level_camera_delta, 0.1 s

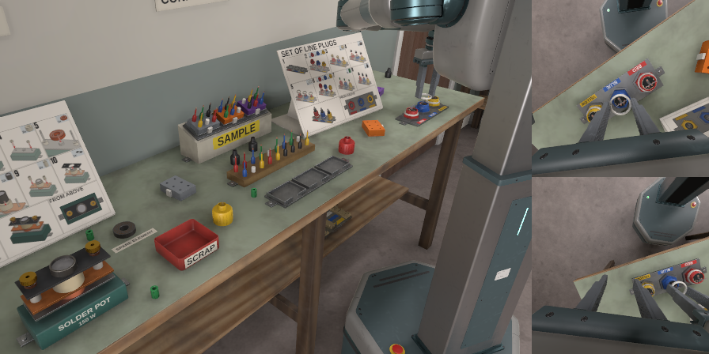R 773 513 1595, 0 100 0, -94 0 -33, 60. L 595 572 1554, -1 100 -1, -93 -1 -36, 49. Base. Camera 651, 0 52 86, 100 0 0

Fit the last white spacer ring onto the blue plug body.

R500500500 L500502501501500500497 B500500500
